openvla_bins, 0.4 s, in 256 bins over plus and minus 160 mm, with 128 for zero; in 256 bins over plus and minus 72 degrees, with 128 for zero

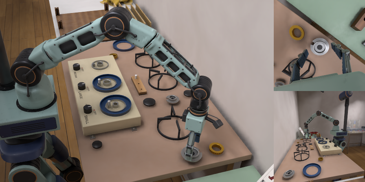R 215 218 1263, 0 81 59, -40 54 -74, 97. Base. Camera 966, 0 -81 -59

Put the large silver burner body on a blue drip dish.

127 139 135 128 128 128 179 128 128 128
